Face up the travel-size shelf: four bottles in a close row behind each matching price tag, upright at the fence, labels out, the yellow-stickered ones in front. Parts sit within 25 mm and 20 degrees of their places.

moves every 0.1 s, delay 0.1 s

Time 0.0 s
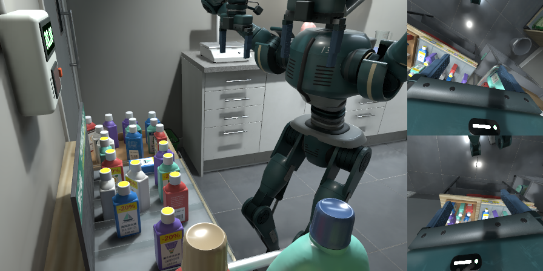C525 R527549521500600500562500421110e511507593 L559533424500600500562500421110e632494426

hold
R500497500 L500497500
R500491500e500491500 L500491500e500491500
R500483500e500482500 L500483500e500482500
R500477500e500478500 L500477500e500478500
R500475500e500478499 L500475500e499479501
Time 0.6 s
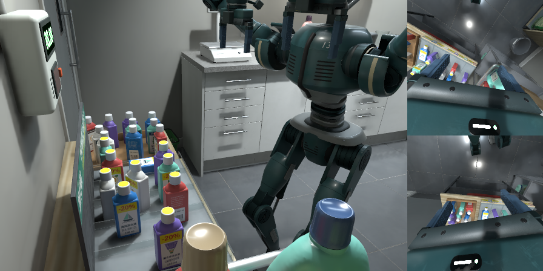C525 R527544521500600500562500421110e511503593 L559528424500600500562500421110e632490426

R500477500e500479499 L500477500e499479501
R500480500e500480500 L500479501e500480500
R500480500e500480500 L500480500e500480500
R500483500e500481500 L500484500e501481499
R500491500e499485501 L500491500e501485498
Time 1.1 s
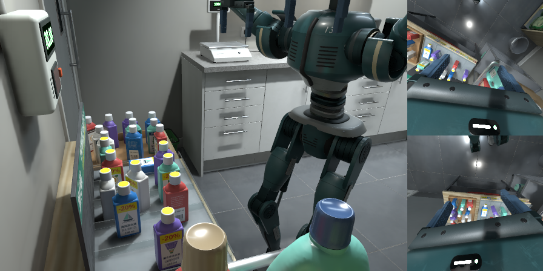C525 R527531520500600500562500421110e511491593 L559516424500600500562500421110e631478426

hold
hold
hold
hold
hold
B503501501
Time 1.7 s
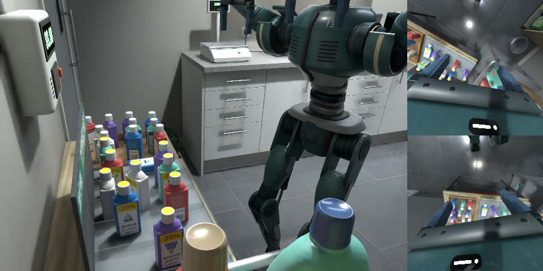C525 R527530521500600500562500421110e511488593 L559514424500600500562500421110e632475426

B511505502
B522511504
B533516506
B542521508
B549524509
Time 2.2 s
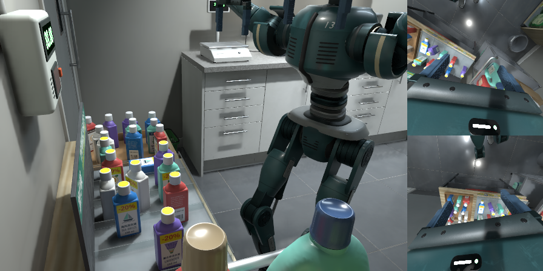C525 R522530509500600500563500422110e506487583 L555514412500600499563499422110e629475418

B554526510
B556527511
B557528511
B555527510
B551525509
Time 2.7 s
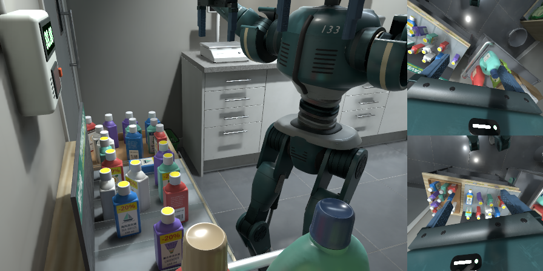C525 R509530478500600500566500424110e489487549 L546514383500600500565499424110e619475389

B545522509
B537518507
B528514505
B517509503
B507503502
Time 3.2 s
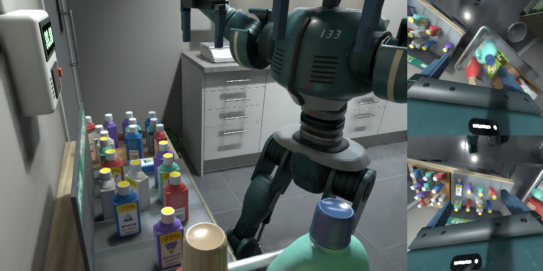C525 R499530450500600501568501426110e478487522 L538515356501600500568500426110e612475366

hold
hold
hold
hold
R495516504501513499460
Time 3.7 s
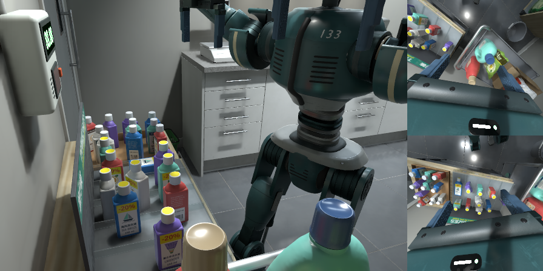C525 R499530450500600500568500427110e477487520 L539514356500600500568499427110e611475364

R490532509501528498460
R488539512501539498460e496515516
R488539511501546498460e498514518
R489539510500550497460e498516519
R489539510500550497466e495523519
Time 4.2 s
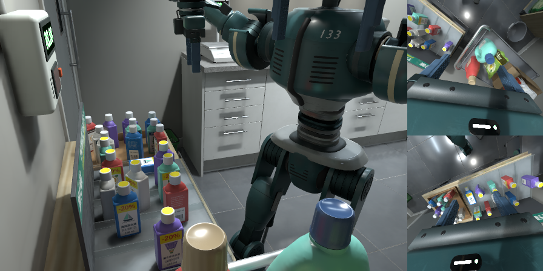C525 R494548455504600501509500400075e475494527 L539514356500600500568500427110e611475364

R488539510499550497500e494530519
R488540510498550497500e495536521
R488540510498550497500e497538522
R487540510498551498500e500539522
R487539510497550499500e505537522
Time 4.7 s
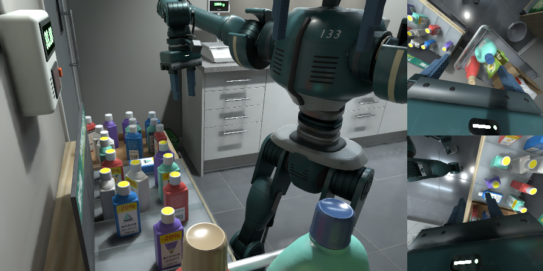C525 R488570460507599492424501435045e472511538 L539514356500600500568500427110e611474364

R487539510497550500500e507533521
R486539510497551500500e508529519
R485539510496551501500
R485540511496551502500
R486540511496551502500
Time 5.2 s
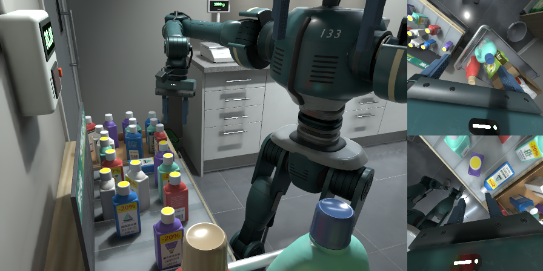C525 R480592465495599483403500525045e476528548 L539514356500600500568500427110e611474364

R487540509497550502500
R489539508498549503500
R493532506498542504500
R495524504498533503500
R497518503499519501500e495507491
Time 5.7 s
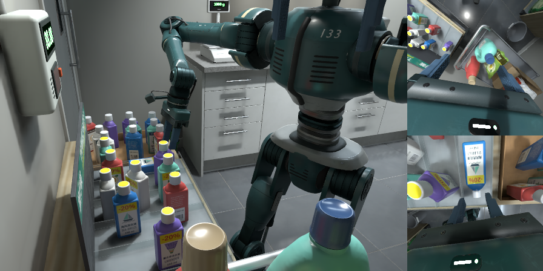C525 R475612470479597490457500590045e473531545 L538514356500600500568500427110e611474364

R498513502e499508496
R499506501
R500501500
hold
hold
R500516498
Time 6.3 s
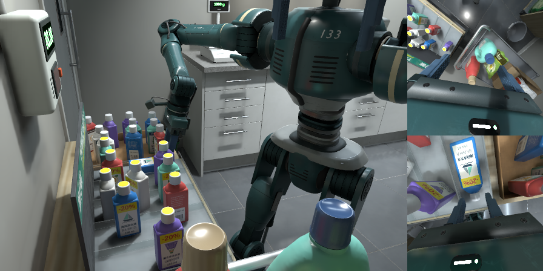C525 R474616470478597492467500594045e472534542 L539514356500600500568499427110e611475364

R500531497499500501497
R500529498
R500520500500500500497
R500510500
R500503500
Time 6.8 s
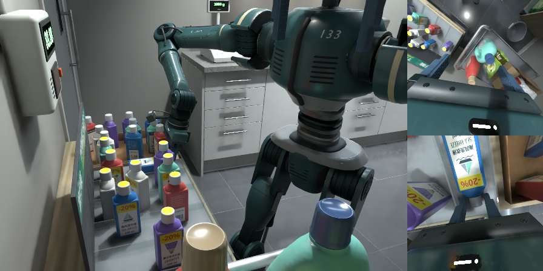C525 R474628469477597492467500594039e469537537 L538514356500600500568499427110e611475364

R500500500
R500500500499500500497
R500500500499500500496
hold
R500500500500500500497
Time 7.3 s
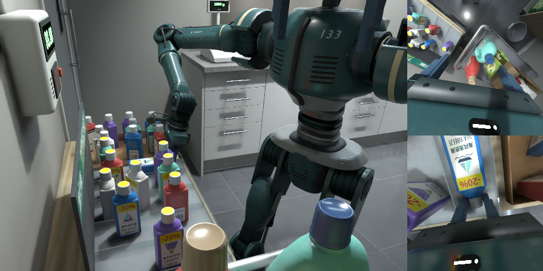C525 R475629469477597491467501594035e469538537 L539514356500600500568500427110e611475364

hold
R500500500501500500497
hold
R500499500500500500497
hold
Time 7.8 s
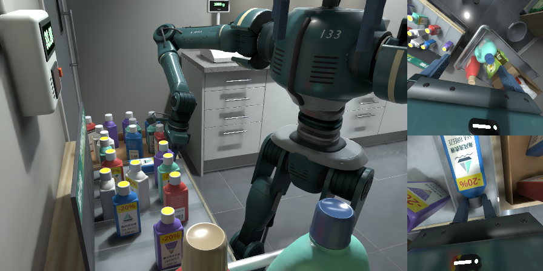C525 R475629469477597492467500594029e469538536 L539514356500600500568500427110e611475364

R500500500500500500497
hold
hold
R500500500500500500496
R500500500500500500509
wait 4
R499491499
R497482499
R494473498499500501500
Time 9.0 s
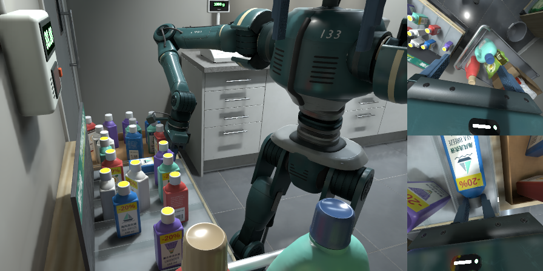C525 R474627469477597492467500594027e469537537 L538514356500600500568499427110e611475364

R492468497499500503500
R490468497498500507500
R489471497497500511500
R487474496496500512500
R487478495496500512500
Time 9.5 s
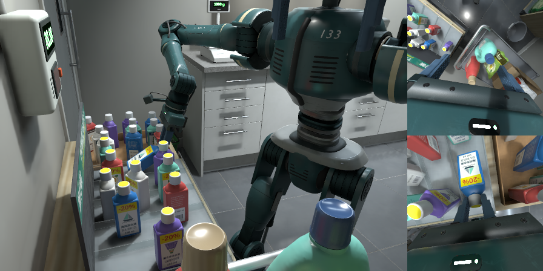C525 R470612468468594488467500594027e473534543 L539514356500600500568500427110e611475364

R489484496497500509500
R491489498498500505500
R495494498
R499498499
hold
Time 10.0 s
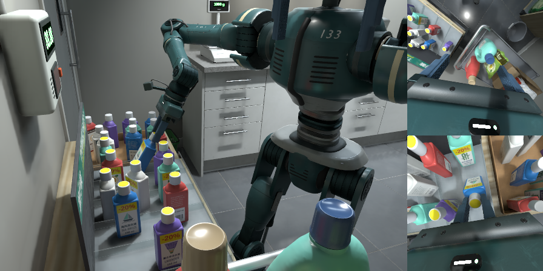C525 R464604466456588484467501594027e474533546 L539514356500600500568499427110e611475364

hold
hold
hold
R500500501
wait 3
R501500500500500500490
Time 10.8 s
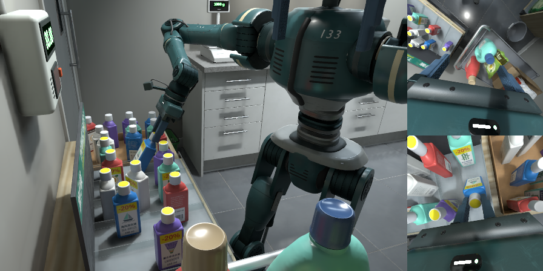C525 R464604466456588484467501594027e474533546 L539514356500600500568500427110e611475364

hold
hold
R500500500
R500495500501501497500
R501486500503501492500
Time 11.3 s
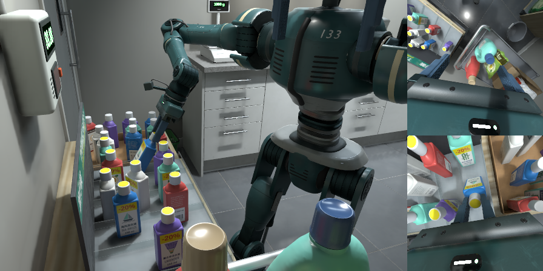C525 R465604466456589484467501594026e474533546 L539514356500600500568500427110e611475364

R500477500504500488500
R501473500505500485500
R502478500504500487500
R501489500
hold
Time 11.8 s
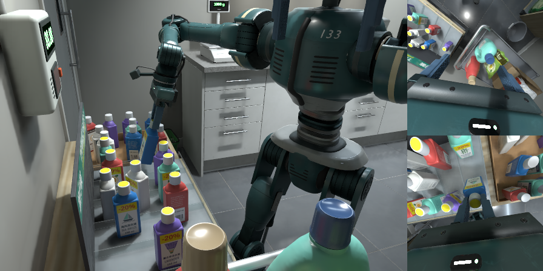C525 R465593466477597492467500595026e474530546 L538514356500600500568500427110e611475364

hold
hold
R501486499501490499500
R501472499501479497500
R502469499502467496500
R503472500504457496500
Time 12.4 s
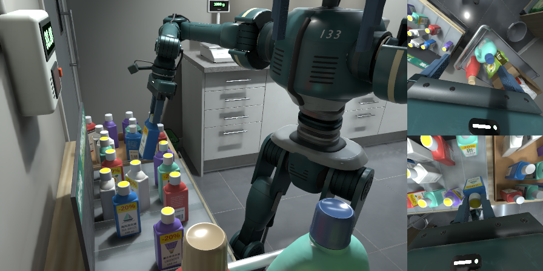C525 R465587466480597489453500588026e475530547 L538514356500600500568500427110e611475364

R502474500505452496500
R502475500505452497500e499492496
R503475500505452498500
R503474501506451499500
R505476503507451500500
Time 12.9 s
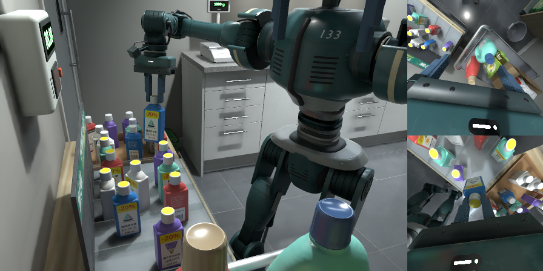C525 R466572466497599489402500521026e475527547 L538514356500600500568499427110e611475364

R508479504506451502500
R514487506506451503500
R519497507505451503500e500494498
R516510506504451503500
R509519504503451503500
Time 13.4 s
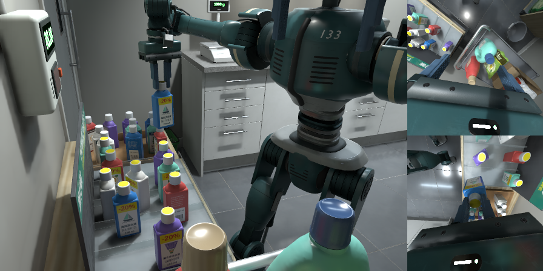C525 R472564469499600500425499434026e473523543 L539514356500600500568499427110e611475364

R504524502502451501500
R501526500501451500500
R500531499500453500500
R501536500500457500500
R503541501500474500500
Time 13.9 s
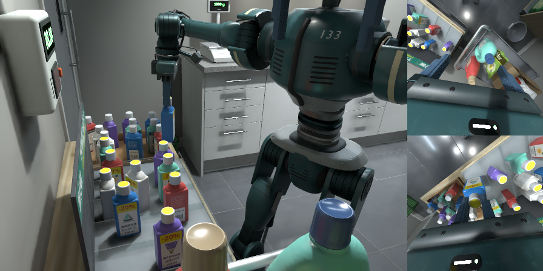C525 R475578470495600500509500400026e474527545 L539514356500600500568500427110e611475364

R505544502500490500500
R508537503
R509526503
R508517502
R506512502
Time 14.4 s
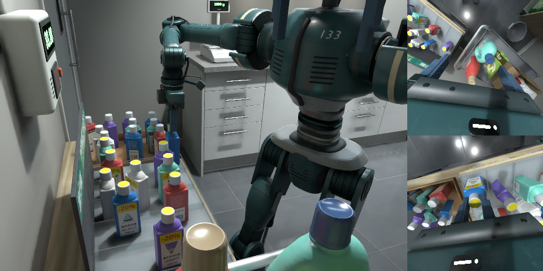C525 R478598471496600498533500406026e474532546 L538514356500600500568499427110e611475364

R503506501
hold
hold
hold
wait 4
R500500500500500500510
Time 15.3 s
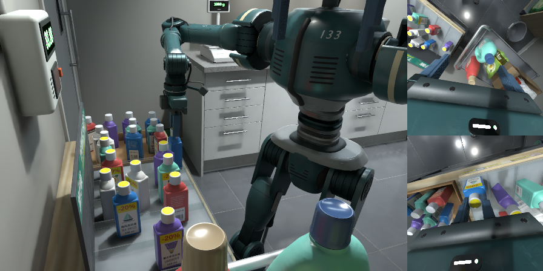C525 R480601472496600498533500405026e474532546 L539514356500600500568500427110e611475364

R500500500500500500509
hold
hold
R499492498500501500512e499496498
R499479496500502500500e498492497 Le501499499
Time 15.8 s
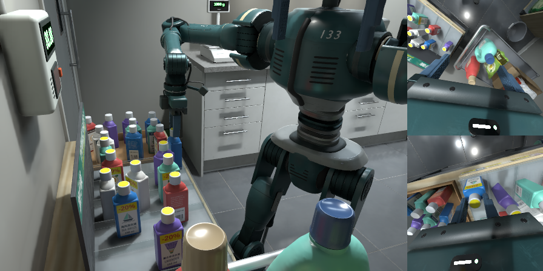C525 R480601471496600499532500405035e474532546 L539514356500600500568499427110e611475364

R497475487500510499500
R494481475500525498500
R491488466500537498500
R490492462500543498500
R492494466499541498500e486491465
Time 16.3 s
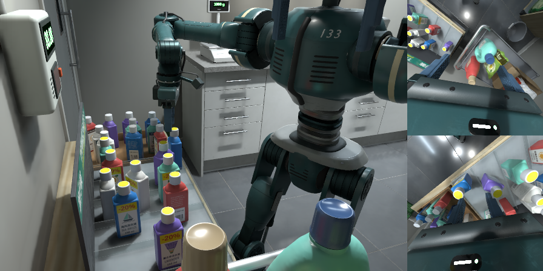C525 R477591459498600500490500401047e468528536 L538514356500600500568499427110e611474364

R494496475499533499500
R496497483499522500500
R497498487
R498498491499502500500
R499499496
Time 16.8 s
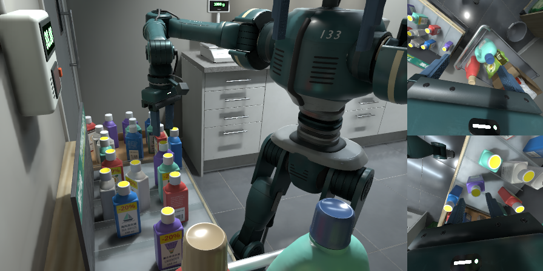C525 R474590448500600500449500414047e463525522 L539514356500600500568499427110e611475364

hold
hold
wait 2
R499517500
R499532500501500500492
R500531500
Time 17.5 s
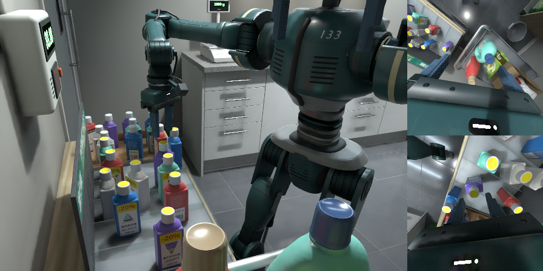C525 R474590447500600499449499414047e463526521 L539514356500600500568500427110e611475364

R500521500
R500510500
hold
hold
R500500500500500500478
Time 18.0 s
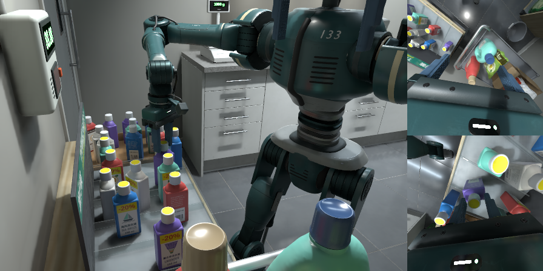C525 R474602447500600500449500414039e462529520 L539514356500600500568500427110e611475364

hold
hold
hold
R500497500
R500482500
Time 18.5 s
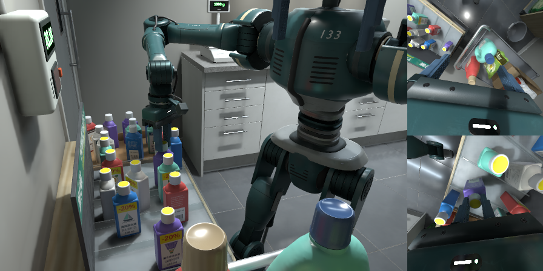C525 R474602447500600500449500414026e462529520 L539514356500600500568500427110e611475364

R500469500e502487504
R500476500e501489505
R500491500e500496503
Re500498499
hold
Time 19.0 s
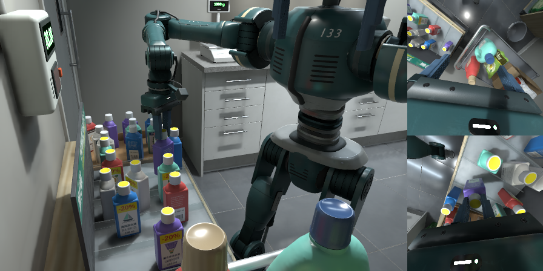C525 R474593447500600500449500414026e463526521 L539514356500600500568500427110e611474364

hold
R505485500499515500500
R509471500499531500500
R511466499500543500500
R512467498500550500500
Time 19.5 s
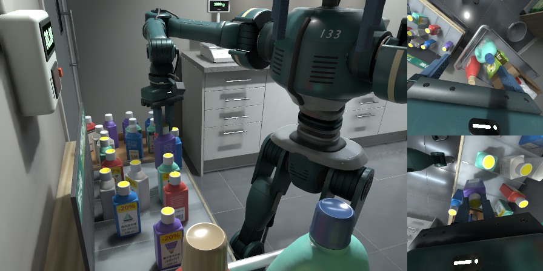C525 R476587447500600500430500428026e463524521 L538514356500600500568499427110e611475364

R515469497500553500500e501484495
R518471495500554500500e501481492
R522477490500554500500e500482485
R524484484500554500500e499483478
R522488478500555500500e499483471
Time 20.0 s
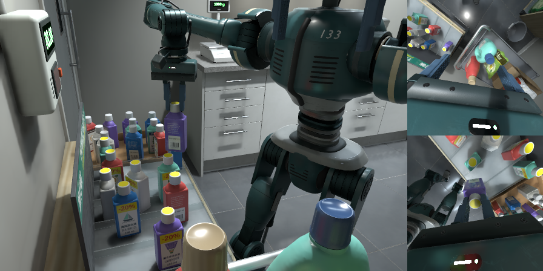C525 R484571445500600500402500519026e463515517 L539514356500600500568499427110e611475364

R518489473499553500500e501482468
R513492470499546500500
R508497469500537500500
R504516476500521500500
R501536487
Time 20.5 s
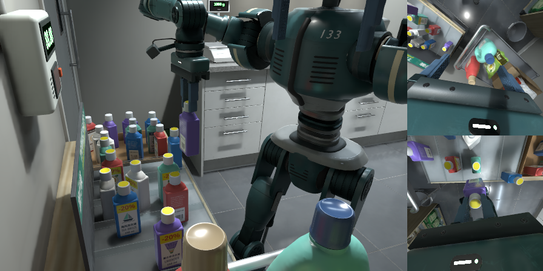C525 R493566430500600500454500589026e464507499 L539514356500600500568499427110e611475364

R499552495499501500500
R499559499e495524490
R501553501
R502543501
R502531501
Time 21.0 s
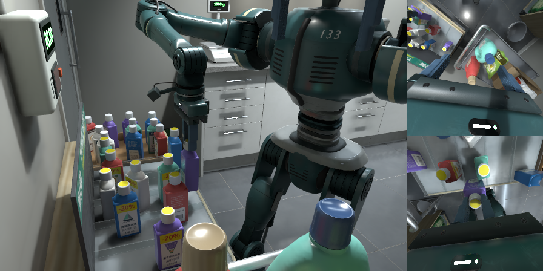C525 R494590427500600500460500592026e462517492 L538514356500600500568499427110e611475364

R501518501
R501508501
hold
hold
R500500500
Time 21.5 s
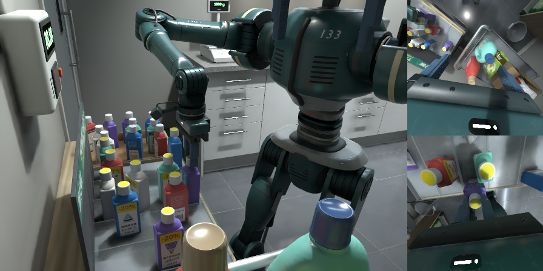C525 R495602427500600500459500591026e461522490 L539514356500600500568500427110e611475364

R500501500500500500510
R500501500500500500509
hold
hold
R500497500500500500512
R498486500500498500500
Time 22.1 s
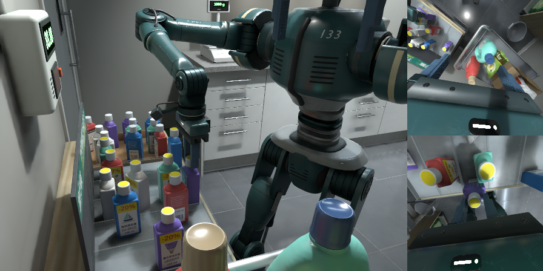C525 R495602427500600500459500591035e461522490 L539514356500600500568500427110e611475364

R495475501500493500500
R489476502500478500500
R483484502501463500500e500492511
R479490502501455500500e500496511
R478493502501452500500e499500512
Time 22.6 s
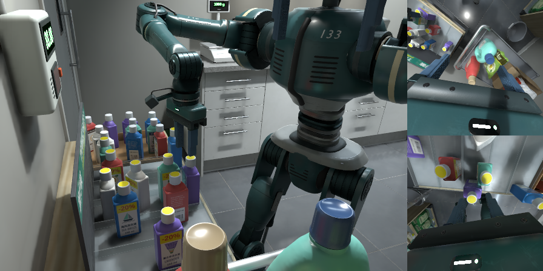C525 R490593427500600500433500574047e461518495 L539514356500600500568500427110e611475364

R483495502500458500500e499503510
R487497502500467500500e500500506
R488498502500481500500
R489497501
hold
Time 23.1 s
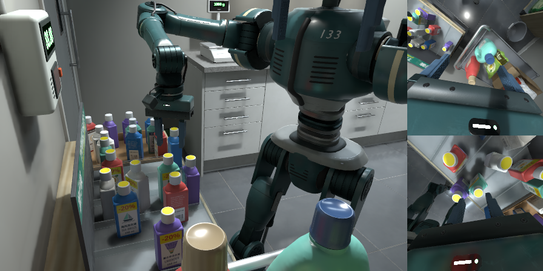C525 R481590428500600500401500516047e461518499 L539514356500600500568500427110e611475364

R498499500
hold
R500500500
R500503500
R500517500
R500530500500500500492
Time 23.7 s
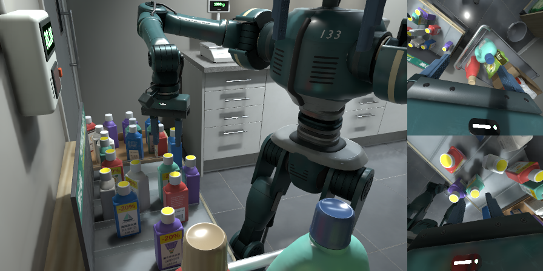C525 R479590428500600500401500516047e461518500 L539514356500600500568500427110e611475364

R500530500
R500521500
R500510500
hold
hold
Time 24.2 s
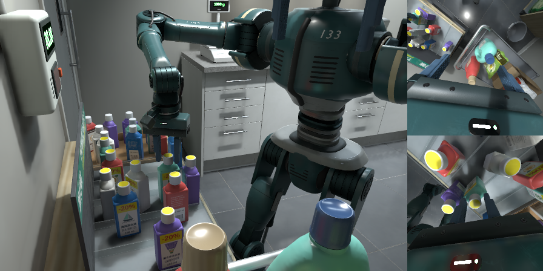C525 R479602429500600500401500516039e460524498 L538514356500600500568499427110e611475364

R500500500500500500478
hold
hold
hold
hold
hold
